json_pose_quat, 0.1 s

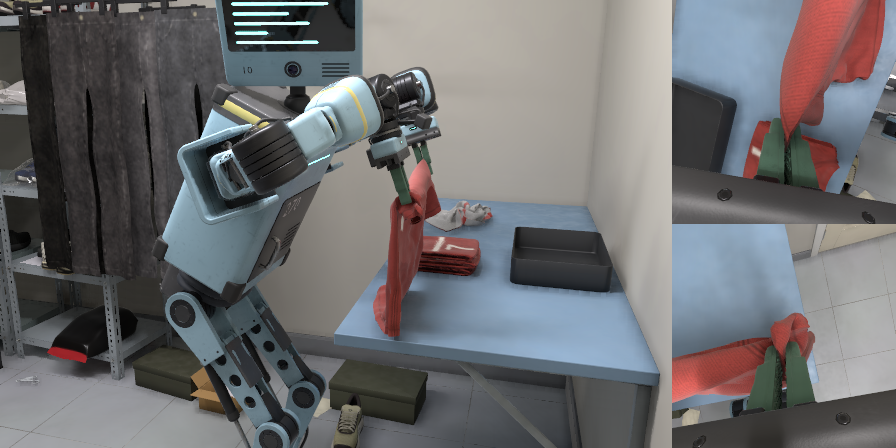R 424 -235 1109, 33 0 -94, 0 -100 0, 6. L 417 73 1112, 34 -16 -93, -94 -6 -33, 3. Base. Camera 646 -1427 1361, -29 93 -25, 96 29 0
{"right": {"position": [0.424, -0.235, 1.109], "rotation": [0.002, 0.986, 0.002, 0.168], "gripper": 0.006}, "left": {"position": [0.417, 0.073, 1.112], "rotation": [0.059, -0.706, 0.682, -0.181], "gripper": 0.003}, "base": [0.000, 0.000, 0.000]}

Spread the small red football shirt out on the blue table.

{"right": {"position": [0.444, -0.235, 1.092], "rotation": [0.001, 0.988, 0.002, 0.155], "gripper": 0.004}, "left": {"position": [0.437, 0.073, 1.095], "rotation": [0.049, -0.706, 0.686, -0.171]}}
